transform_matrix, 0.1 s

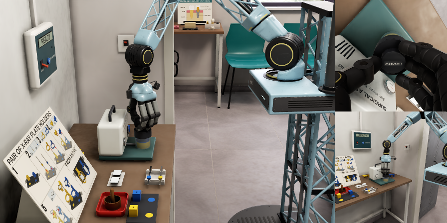R 645 89 121, 0 0 -100, -65 76 0, 34, tips 0 -26 175, 30 20 175, 0 31 178, -30 19 175. Base. Camera 619 1759 787, -4 -94 -35, -100 5 -1
matrix: -0.759 -0.652 0.001 0.645 -0.652 0.759 0.003 0.089 -0.003 0.002 -1.000 0.121; gripper: 0.034; thumb: 0.000 -0.026 0.175; index: 0.030 0.020 0.175; middle: 0.000 0.031 0.178; ring: -0.030 0.019 0.175
base: 0.000 0.000 0.000

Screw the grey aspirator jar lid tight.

matrix: -0.967 -0.253 0.002 0.643 -0.253 0.967 0.003 0.088 -0.003 0.002 -1.000 0.120; gripper: 0.019; thumb: 0.000 -0.003 0.167; index: 0.030 0.014 0.174; middle: 0.000 0.013 0.174; ring: -0.030 0.012 0.174
